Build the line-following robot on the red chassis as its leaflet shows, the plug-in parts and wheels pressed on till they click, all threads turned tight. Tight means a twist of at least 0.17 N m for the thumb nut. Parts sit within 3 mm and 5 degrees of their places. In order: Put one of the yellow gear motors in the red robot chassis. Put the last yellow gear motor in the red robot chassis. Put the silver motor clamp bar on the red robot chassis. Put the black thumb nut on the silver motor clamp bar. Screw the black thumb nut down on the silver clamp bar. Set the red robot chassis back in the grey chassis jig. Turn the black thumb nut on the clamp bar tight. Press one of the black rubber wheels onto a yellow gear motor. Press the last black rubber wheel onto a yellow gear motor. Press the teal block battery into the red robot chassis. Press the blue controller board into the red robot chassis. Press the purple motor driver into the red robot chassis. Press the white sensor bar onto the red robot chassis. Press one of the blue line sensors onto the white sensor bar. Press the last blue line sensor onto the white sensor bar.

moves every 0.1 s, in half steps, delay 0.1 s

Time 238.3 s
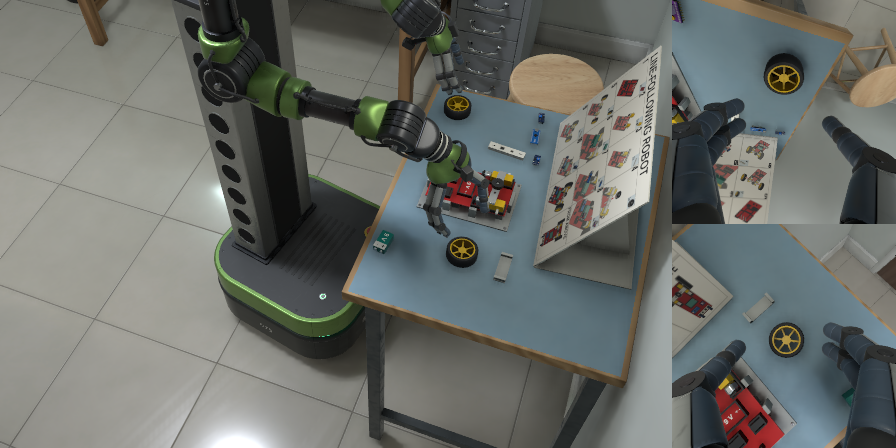C553 R550787465527585454414500449082t500449646i512549647m488549647e440731515 L556787569539591490523500597083t500551646i512451647m488451647e490726632

R497544501e500544500 L498544499e500544500
R497554501e500552500 L500554500e500552500
R497554501e500554500 L500556500e500554500
R500546500e500550500 L499546502e500550500
Re500534500 L497528501e499534502
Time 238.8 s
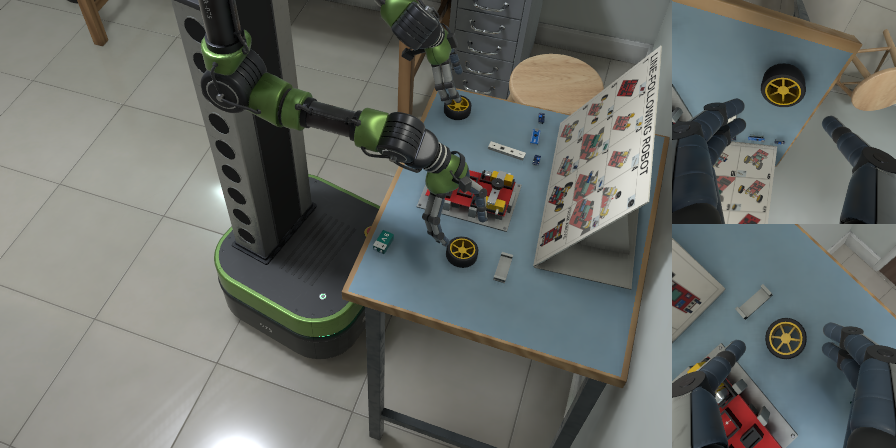C553 R549796465527585454414500449082t500449646i512549647m488549647e440739515 L556796569539591490523500597083t500551646i512451647m488451647e490734632

hold
R497502501
hold
hold
hold
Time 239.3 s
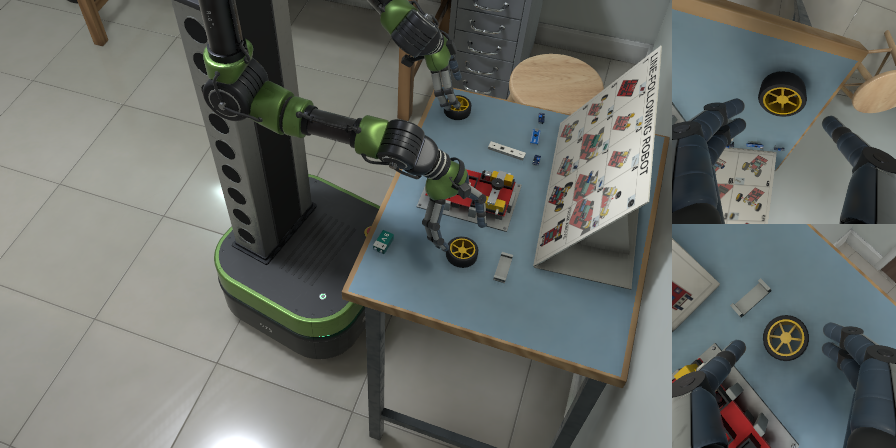C553 R550799465527585454414500449082t500449646i512549647m488549647e440743515 L556799569539591490523500597083t500551646i512451647m488451647e490738633

R498506499
R499516497
R501528494
R502538492
R502542492
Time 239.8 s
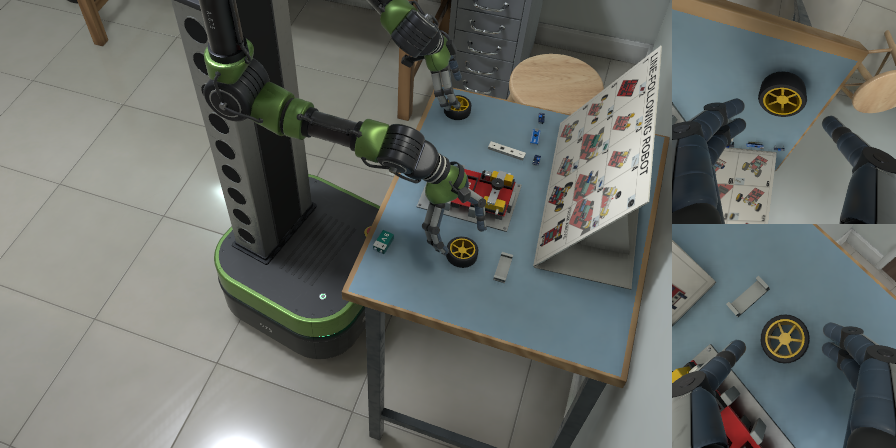C553 R550803464527585454414500449082t500449646i512549647m488549647e441743515 L556799569539591490523500597083t500551646i512451647m488451647e490738633

R502538492500502500500
R503530495
R503522495
hold
R498506499
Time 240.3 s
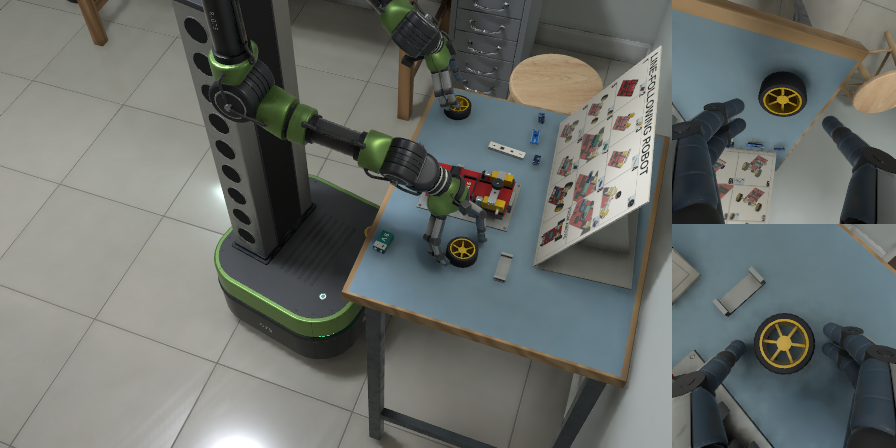C553 R551810463527585454414500450082t500449646i512549647m488549647e443743514 L556799569539591490523500597083t500551646i512451647m488451647e490738633

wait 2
Rt500503500i500496500m500496500
Rt500504500
Rt500504500i500495500m500495500
Rt500504500i500495500m500495500
Rt500504500i500495500m500495500
Rt500504500i500495500m500495500
Rt500504500i500495500m500495500
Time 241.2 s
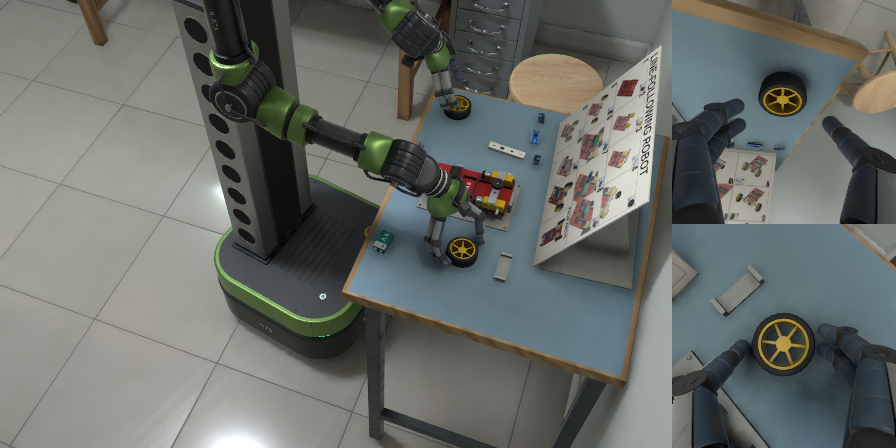C553 R551810463527585454414500450069t500455646i512542647m488542647e444743514 L556799569539591490523500597083t500551646i512451647m488451647e490738633

Rt500505500i500495500m500495500
Rt500505500i500495500m500495500
Rt500505500i500495500m500495500
Rt500506499i500495499m500495499
Rt500522495i500484497m500484497
Rt500535488i500473493m500473493
Rt500539485i500470491m500470491
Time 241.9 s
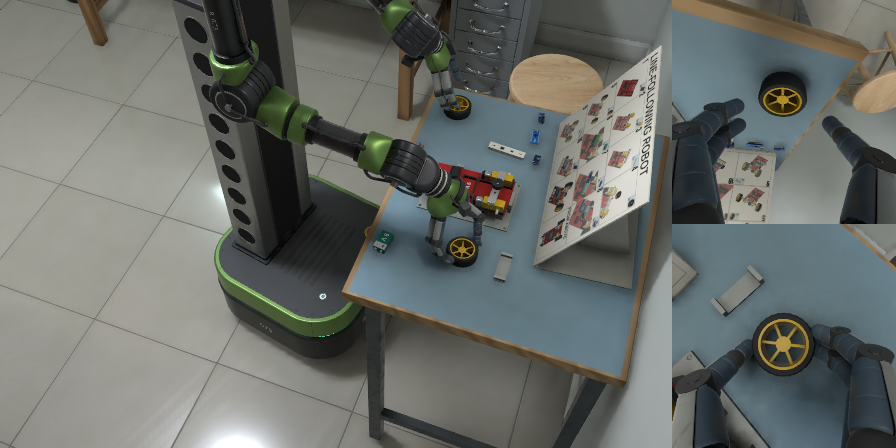C553 R551810463527585454414500450057t500462645i512536647m488536647e444743514 L556799569539591490523500597083t500551646i512451647m488451647e490738633

Ri500467490m500467490
hold
hold
R498484499503500499500
R500470500509502500500
R504458502522510500500
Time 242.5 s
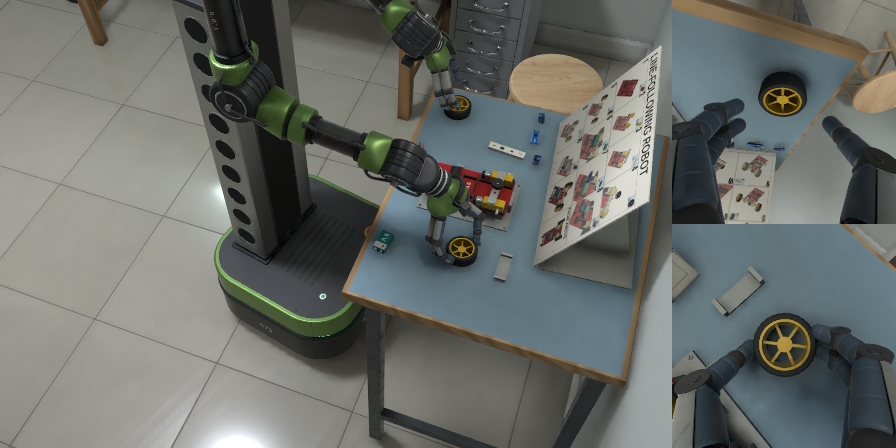C553 R551809463527585455414500450055t500464644i512536646m488536646e444743514 L556800569539591490523500597083t500551646i512451647m488451647e490738633

R508456502538516501500
R513458502550522503500
R517462502558526505500
R520468506563528505500
R521472507565528504500
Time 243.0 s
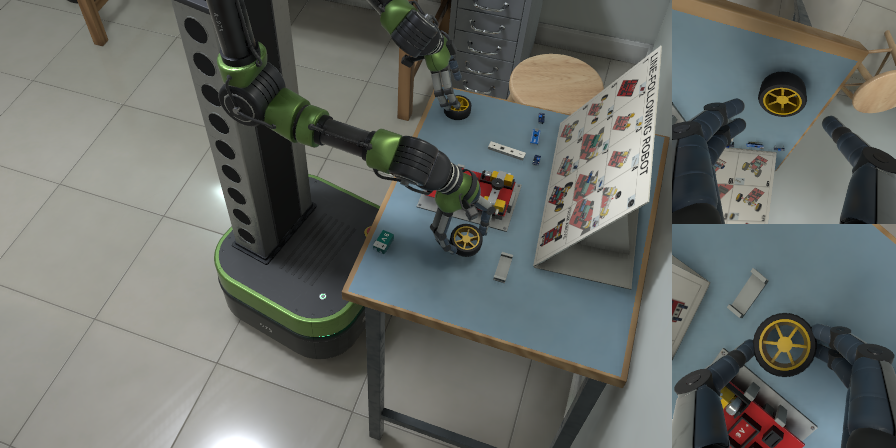C553 R553801464520596480407512464055t500464644i512536646m488536647e449743511 L556799569539591490523500597083t500551646i512451647m488451647e490738633

R521474507565528504500
R523478507565528504500
R523480507563528503500
R523484507563528503500
R523488507563528503500
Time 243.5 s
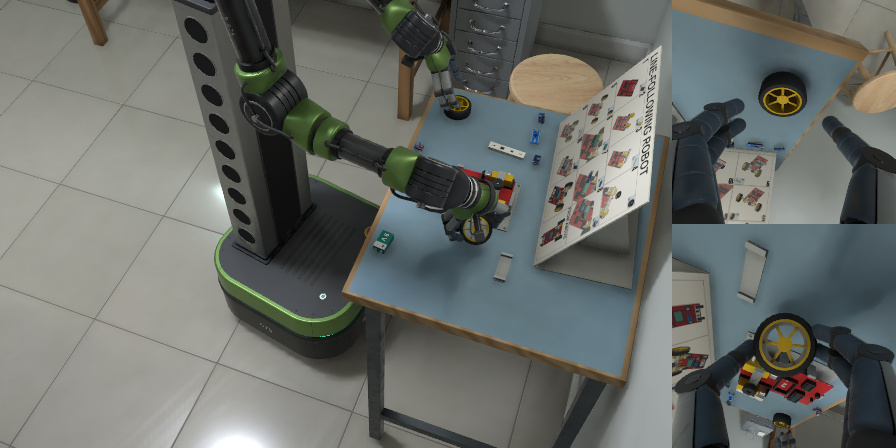C553 R558797466517596522402519491055t500464644i512536646m488536647e459741502 L556799569539591490523500597083t500551646i512451647m488451647e490738633

R524492510565528504500
R524496510565530504500
R525498513563530503500
R524504515563528503500
R523510516561528504500
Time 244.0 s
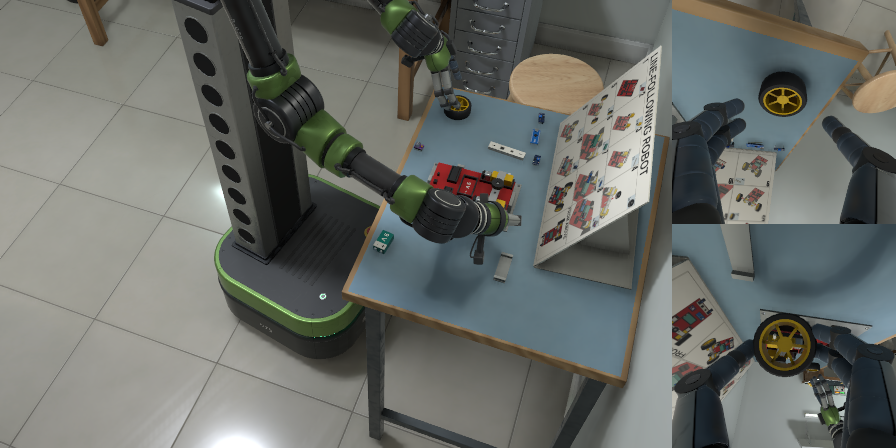C553 R563796469522577560403513520055t500464644i512536646m488536647e467738494 L556799569539591490523500597083t500551646i512451647m488451647e490738633

R519518516556526504500
R514522516547522504500
R510528516531514500500
R507532517
R503524513
